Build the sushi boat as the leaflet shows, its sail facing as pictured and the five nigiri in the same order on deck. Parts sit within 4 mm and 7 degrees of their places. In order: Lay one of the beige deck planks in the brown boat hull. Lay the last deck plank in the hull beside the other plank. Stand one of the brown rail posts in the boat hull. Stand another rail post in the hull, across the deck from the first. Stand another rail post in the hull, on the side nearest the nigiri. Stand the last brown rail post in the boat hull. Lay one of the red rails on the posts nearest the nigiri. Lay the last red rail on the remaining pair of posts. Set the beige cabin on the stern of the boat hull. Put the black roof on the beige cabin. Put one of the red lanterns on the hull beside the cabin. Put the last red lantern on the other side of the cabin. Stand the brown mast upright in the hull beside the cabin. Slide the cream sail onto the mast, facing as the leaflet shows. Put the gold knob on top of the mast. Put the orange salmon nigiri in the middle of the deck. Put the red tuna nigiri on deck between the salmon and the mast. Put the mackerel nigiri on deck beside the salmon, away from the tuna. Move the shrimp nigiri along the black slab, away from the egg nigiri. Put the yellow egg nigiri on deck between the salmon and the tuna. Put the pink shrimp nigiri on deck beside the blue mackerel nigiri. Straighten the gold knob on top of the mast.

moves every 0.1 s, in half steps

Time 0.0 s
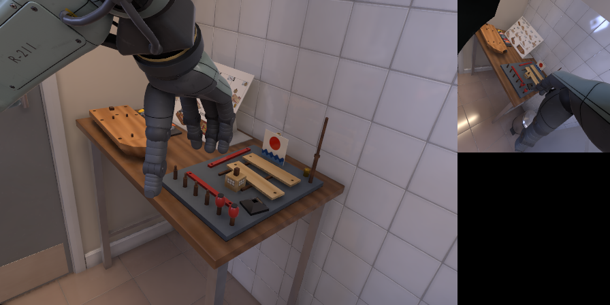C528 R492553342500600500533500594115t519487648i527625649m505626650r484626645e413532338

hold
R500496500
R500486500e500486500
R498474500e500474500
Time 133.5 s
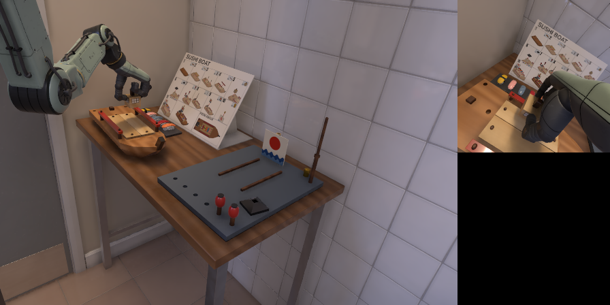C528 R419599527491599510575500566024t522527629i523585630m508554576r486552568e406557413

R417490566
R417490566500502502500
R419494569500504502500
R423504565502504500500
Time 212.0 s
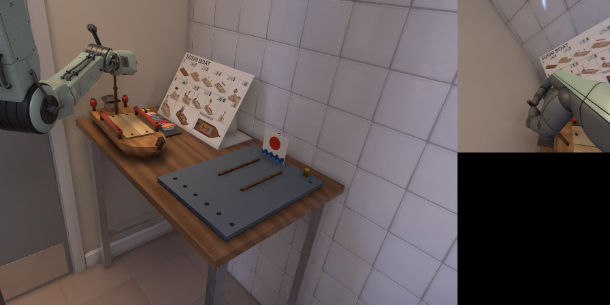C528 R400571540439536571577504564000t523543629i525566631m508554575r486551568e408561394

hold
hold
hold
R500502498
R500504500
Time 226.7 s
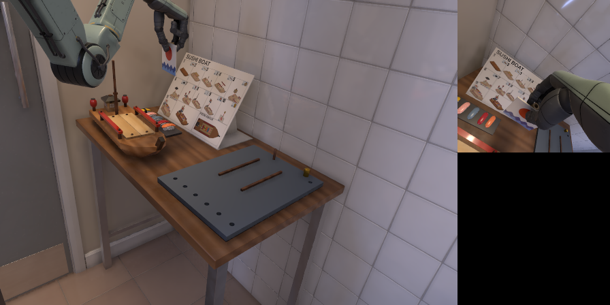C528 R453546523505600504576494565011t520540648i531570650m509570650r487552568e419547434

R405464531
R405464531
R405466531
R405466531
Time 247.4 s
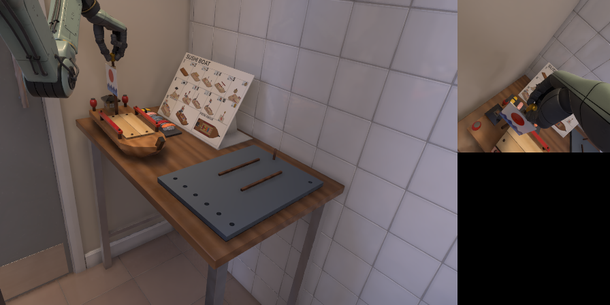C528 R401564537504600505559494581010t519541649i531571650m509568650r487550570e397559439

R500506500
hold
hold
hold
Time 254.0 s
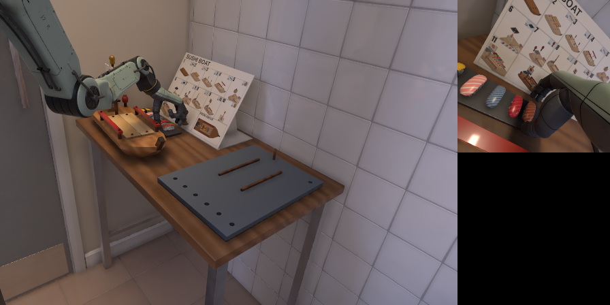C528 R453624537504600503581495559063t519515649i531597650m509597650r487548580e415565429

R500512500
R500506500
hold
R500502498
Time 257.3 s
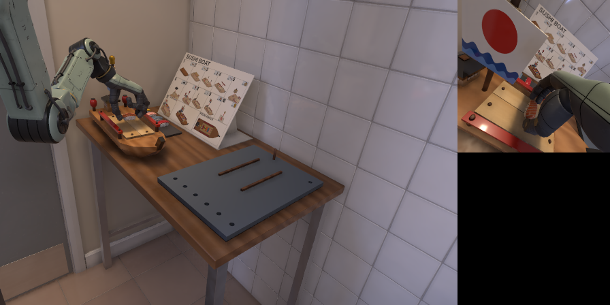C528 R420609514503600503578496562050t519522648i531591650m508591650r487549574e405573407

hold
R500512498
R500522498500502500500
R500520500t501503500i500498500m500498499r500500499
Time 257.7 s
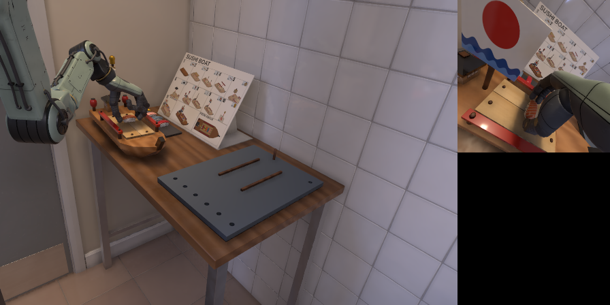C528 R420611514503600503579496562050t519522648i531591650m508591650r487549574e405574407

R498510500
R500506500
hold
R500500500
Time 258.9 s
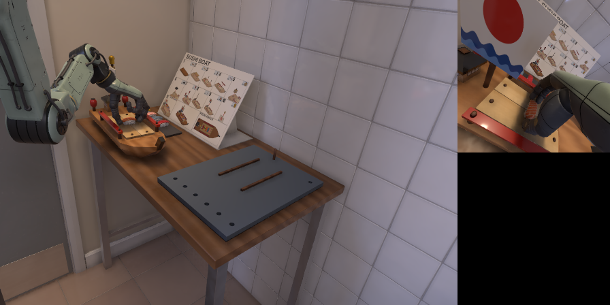C528 R420613514503600503579496561051t520521648i531592650m508592649r487549573e405574406

Rt500497500i500503500m500503500
hold
Rm500501500r500500501
Rt500499500r500499504
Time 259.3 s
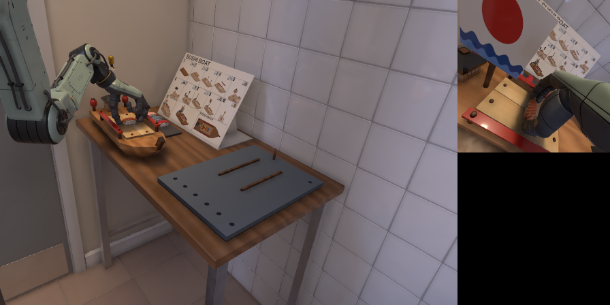C528 R420613514503600503579496561057t520519648i531594650m508594649r487549574e405574406

Rt500499500r500499505
Rr500500504
R498498498r500500503
R498484498
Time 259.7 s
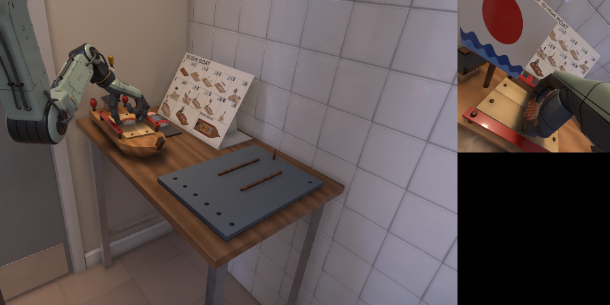C528 R420613514503600503579496561057t520518648i531594650m508594649r487548579e405574406

R500468500
R500458500
R502454502t500498500i500502500m500502500
R513454513504500502500t500497500i500503500m500503500
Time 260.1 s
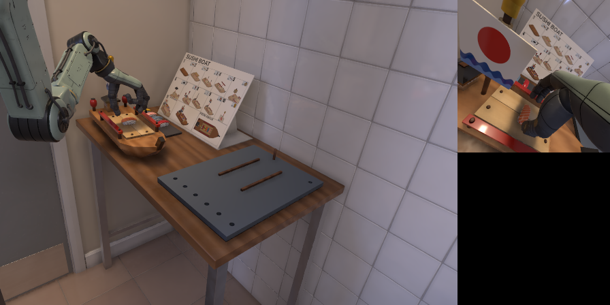C528 R421603515503600504579495561060t520517648i531596650m508595649r487548579e405573408

R527460529508496505500t500497500
R546480549509494507500
R560502566509494509500
R567512575509494509500
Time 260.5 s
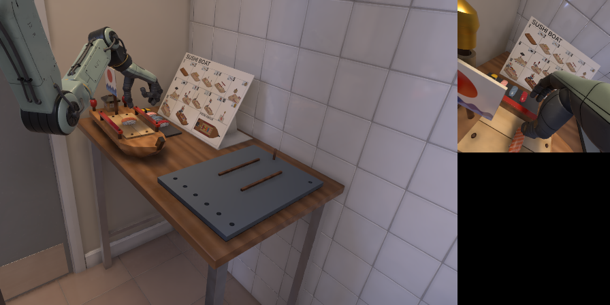C528 R431600527497599510576496564063t520515648i531597650m508597649r487548579e408571415

R567512575511496507500
R565518573511496507500
R560530566511494509500
R540550542513494509500
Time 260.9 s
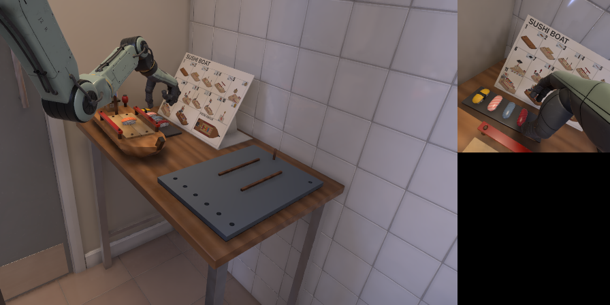C528 R445605542489598517574496567063t520515648i531597650m508597649r487548579e415567425

R519566516511496507500
R504558502508498503500
R500540500
R498522498
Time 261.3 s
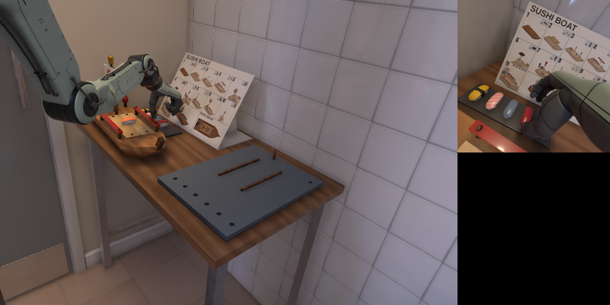C528 R446616544487597521573495568064t520515648i531597650m508597649r487548579e416567424

R500508498
R500502500
hold
hold
R500512500500502500500
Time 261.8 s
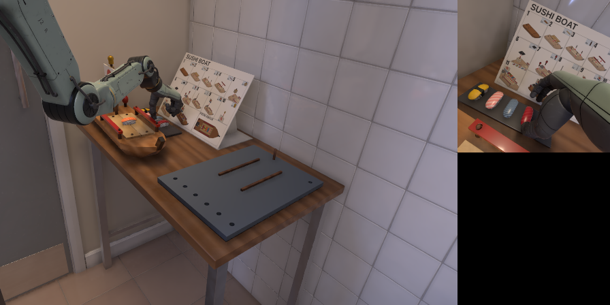C528 R446617543487597521573495568064t520515648i531597650m508597649r487548579e416567424

R500524500
R500528500
R500528500
R500522500
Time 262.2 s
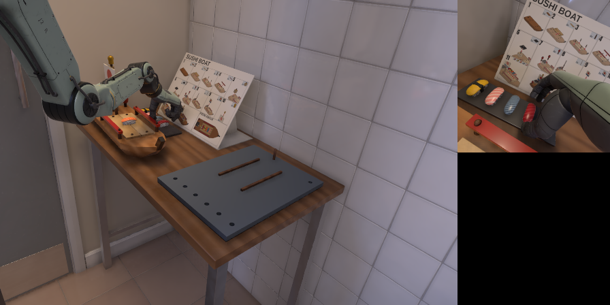C528 R446623544487597521573495568064t520515648i531597650m508597649r487548579e416567424

R500518500500502500500
R500512500
R500508500
hold
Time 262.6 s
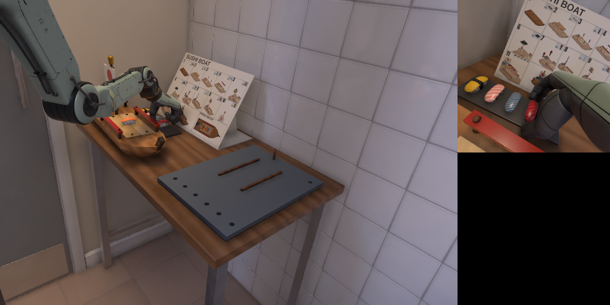C528 R446626544487597521574495567064t520515648i531597650m508597649r487548579e416567424

hold
Rt500503500i500498500m500499500
Rt500506500i500495500m500495500
Ri500495500
Rt500504500i500495500m500496500
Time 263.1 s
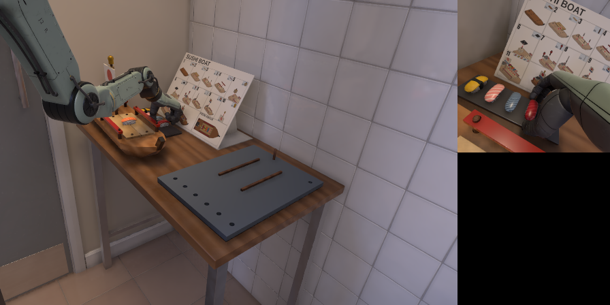C528 R446626544487597521574495567055t520519649i531593650m508594649r487548579e416567424

Rt500499500i500495500m500501500
Ri500495500
Rt500503500i499499500m500499500r500500499
Rt500505500m500498500r500500497
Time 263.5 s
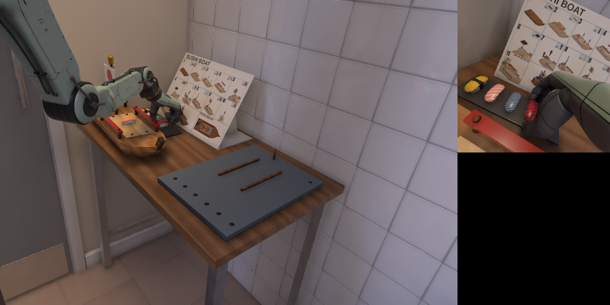C528 R446626544487597521574495567055t519518649i531590650m508594649r487548579e416567424

Rt500506500m500497500r500500496
Ri500498500
Rr500501497
hold
hold
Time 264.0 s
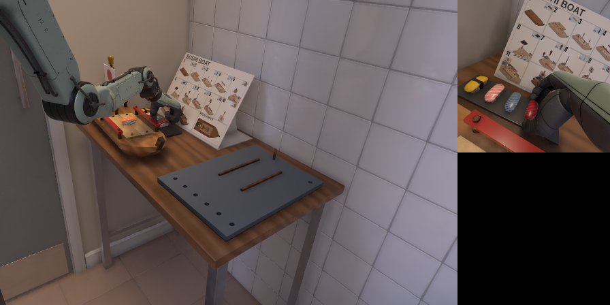C528 R446626544487597521574495567054t519520649i531590650m508594650r487549574e416567424

R500482500
R500460500
R500434500i500497500m500497500
R498414498500502500500
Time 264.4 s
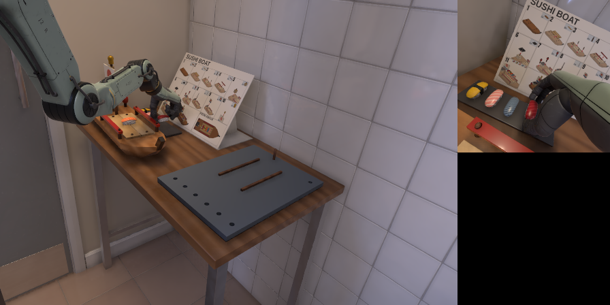C528 R446617544487597521574495567051t519521649i531590650m508591650r487549574e416567424

R487408487t501504499i500496499
R473418471500502502500
R453446449498504502500
R438472434498504500500
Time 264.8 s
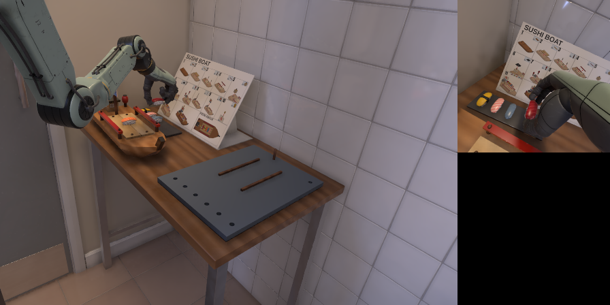C528 R440600537487597522576495565049t520521648i531589650m508590650r487549574e413569420

R428492431
R422504436500502500500
R413510462
R411514487498502502500
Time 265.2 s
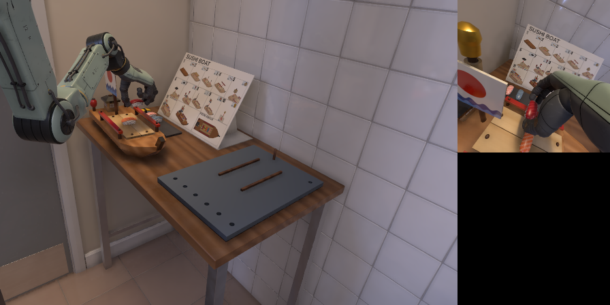C528 R423599525489597523577494564049t520522648i531589650m508590650r487549574e408573407

R425528507
R446542515498502502500
R473540511
R494532503
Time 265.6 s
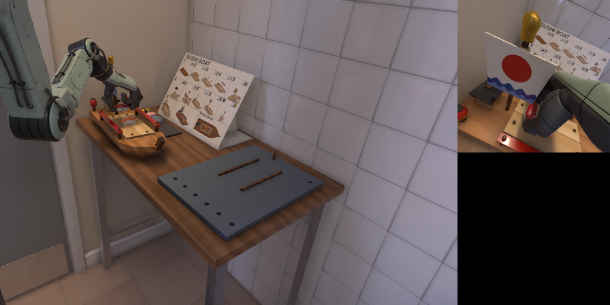C528 R410607527488597522578496562049t520522648i531589650m508590650r487549574e405573409

R502518498
R500506498
hold
hold
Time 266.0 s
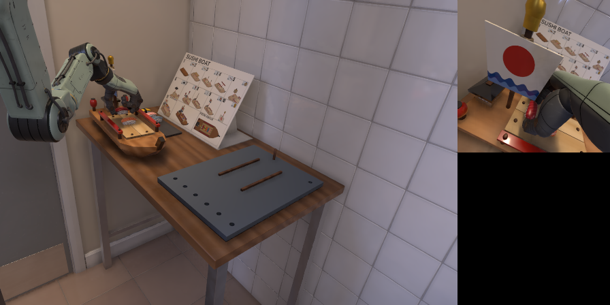C528 R410610527488597522578496562048t520522648i531589650m508590650r487549574e405573408

hold
hold
R500510500500504500500
R500522500500506500500
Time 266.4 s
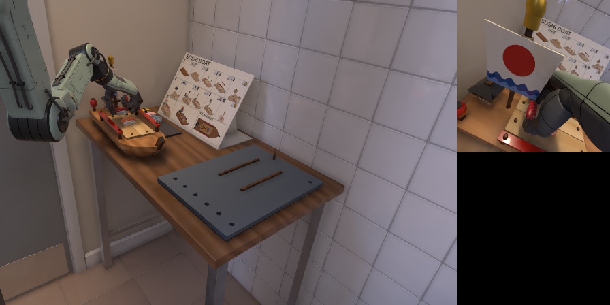C528 R410610527488597522579496561048t520522648i531589650m508590650r487549574e405573408

R500520500500504502500
R500510500
R500506500
hold
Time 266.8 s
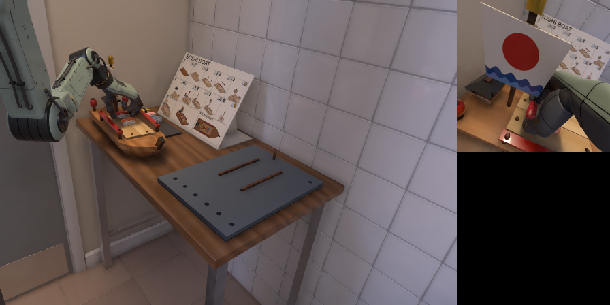C528 R410613527488597522580496560048t520522648i531589650m508589650r487549574e405573408

hold
hold
hold
Ri500498500
Rt500501500i500499500
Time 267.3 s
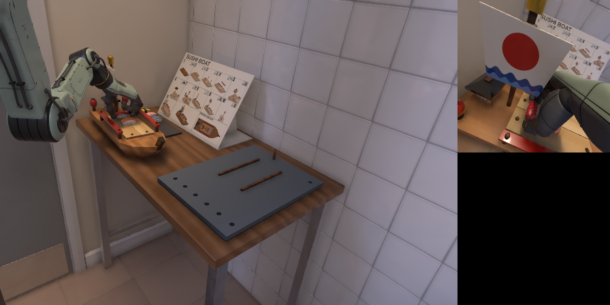C528 R410614527488597522580496560048t520522648i531589650m508590650r487549574e405573408

Rt500499500i500501500m500501500
hold
Rt500499500i500501500m500502500
Rt500499500i500501500
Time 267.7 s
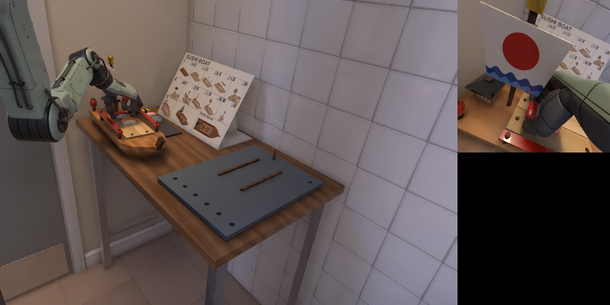C528 R410614527488597522580496560050t520521648i531590650m508590649r487549574e405573408

R500502500t500497500i500503500m500504500
Rt500496500m500504501
Rt500496500m500504501
Rt500496500
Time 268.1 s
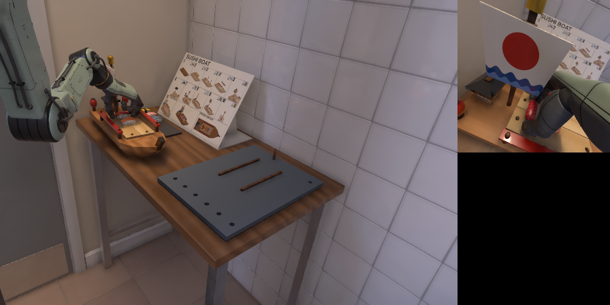C528 R410614527488597522580496560056t520518648i531593650m508592649r487549574e405573408

R500502500m500504501
Rt501500500
R500498500t500501500
R500486500
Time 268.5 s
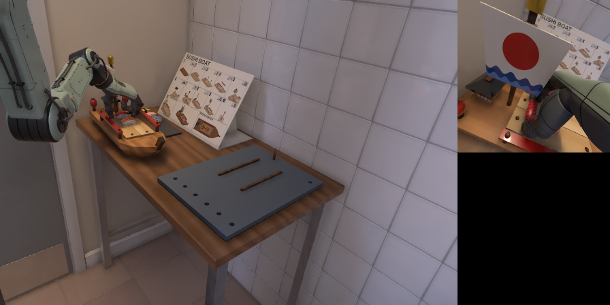C528 R410613527488597522580496560058t520517648i531593650m508595650r487549574e405573408

R500468500t500502500m500501500
R500456500t500501500i500501500m500499500r500500502
R500448500t500499501i500503500m500500499r500499504
R500436496t500497501i500504500m500502500r500499504
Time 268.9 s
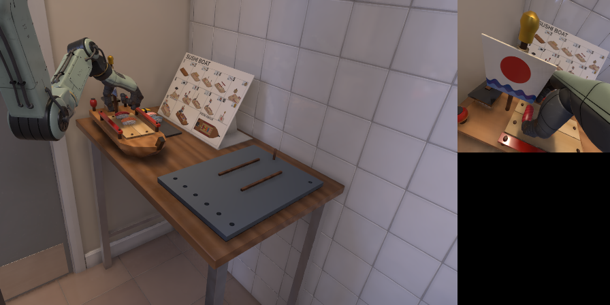C528 R410605526488597522580496560058t520518648i531594650m508596650r487549576e404573409

R501428488r500499503
R506438458498498498500r500500502
R511452425498496498500
R521462410500496500500r500500501
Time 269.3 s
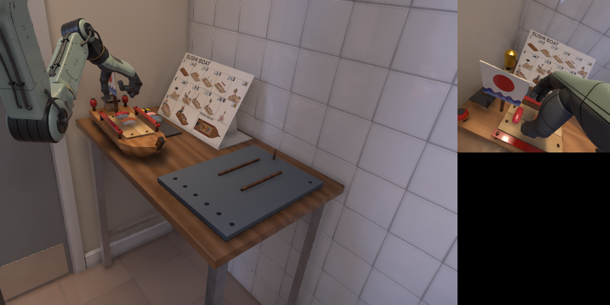C528 R411591517488597522579496561063t520515649i531597650m509598650r487548579e405574405

R530468420500496500500
R544474482
R552476549498496500500
R550482587498496500500
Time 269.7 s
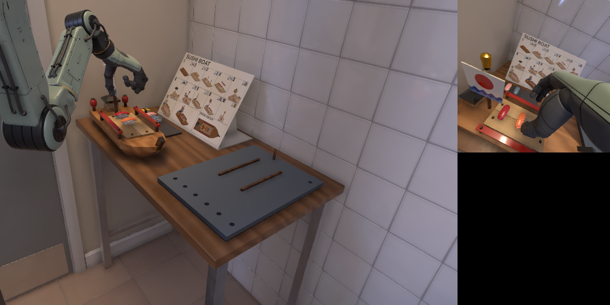C528 R420584512487597522577496563064t520515649i531597650m508598650r487548580e407574404

R545486597
R539488594500498498500
R537490592502496498500
R537502592
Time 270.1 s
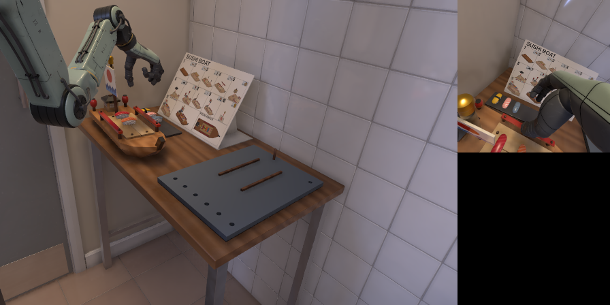C528 R430582534487597520576496565064t520515649i531597650m508598650r487548580e411568423

R535518592502498500500
R531544579502498498500
R524570563502498498500
R513588533502498498500
